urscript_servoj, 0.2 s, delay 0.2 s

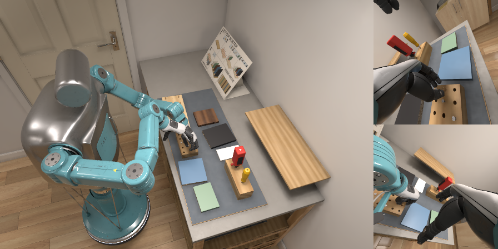R joints 104 16 -89 111 -118 94 -86, 462 1 257, 0 0 -100, 100 0 0, 96, tips 15 -12 123, 21 106 124, 4 106 125. L joints 39 17 -34 103 32 -82 4, 514 80 86, 0 1 -100, -79 61 0, 16, tips 15 -31 125, 23 -62 125, 6 -62 125. Torso joints 324. Base. Camera 529 -694 1219, -2 63 -78, 100 4 0
servoj([1.8228, 0.2708, -1.5478, 1.9345, -2.0680, 1.6352, -1.5001]) # right
rq_move(0) # right
set_thumb([0.015, -0.012, 0.123]) # right
set_index([0.021, 0.106, 0.124]) # right
set_middle([0.004, 0.106, 0.125]) # right
servoj([0.6826, 0.2989, -0.5978, 1.7908, 0.5649, -1.4228, 0.0660]) # left
rq_move(213) # left
set_thumb([0.015, -0.031, 0.125]) # left
set_index([0.023, -0.062, 0.125]) # left
set_middle([0.006, -0.062, 0.125]) # left
set_torso([0.324])
set_base([0.000, 0.000, 0.0000])

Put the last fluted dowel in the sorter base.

servoj([0.6716, 0.2992, -0.6011, 1.7809, 0.5584, -1.3997, 0.0597]) # left
rq_move(214) # left
set_thumb([0.014, -0.031, 0.125]) # left
set_index([0.024, -0.063, 0.125]) # left
set_middle([0.006, -0.063, 0.125]) # left
